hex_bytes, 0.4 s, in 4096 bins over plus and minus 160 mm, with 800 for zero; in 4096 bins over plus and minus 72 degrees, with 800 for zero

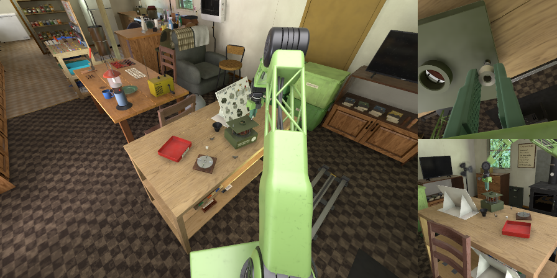R 309 709 988, 0 100 0, 88 0 47, 19. Base. Head -8 43. Camera 892, 0 68 73, 100 0 0

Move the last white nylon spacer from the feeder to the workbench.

8068037BA800800800E4F800800800800800
